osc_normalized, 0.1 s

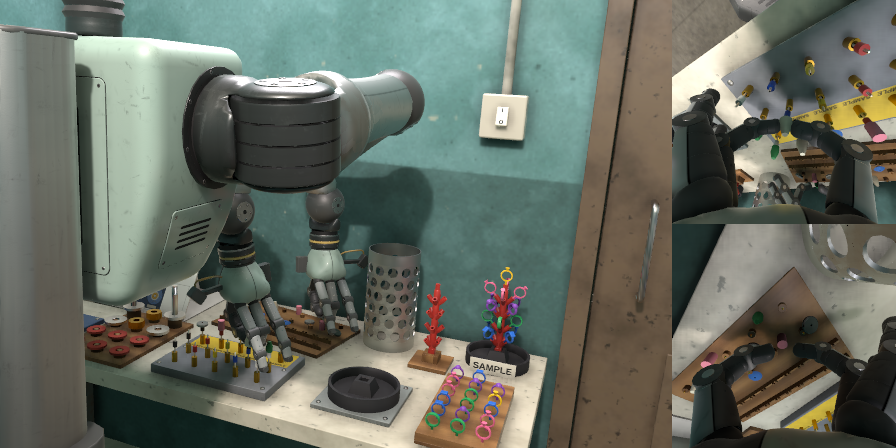R 586 -75 31, -6 -6 -100, -70 -71 9, 19, tips 0 -19 129, 23 102 129, 0 17 130, -23 102 129. L 353 -42 57, 8 -14 -99, 51 86 -8, 8, tips 0 16 128, 23 -78 145, 0 -11 130, -23 -78 145. Base. Camera -531 -540 500, 91 36 -22, 38 -92 5

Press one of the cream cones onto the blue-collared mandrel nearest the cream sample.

[0.000, 0.000, 0.000, 0.000, 0.000, 0.000, 0.71, 0.000, 0.000, 0.000, 0.000, 0.000, 0.000, 0.000, 0.000, 0.000, 0.000, 0.000, 0.000, 0.000, 0.000, 0.000, 0.000, 0.000, 0.000, 1.00, 0.000, -0.007, 0.000, 0.000, -0.008, -0.001, 0.000, 0.010, -0.007, 0.000, 0.000, 0.000, 0.000, 0.000, 0.000]
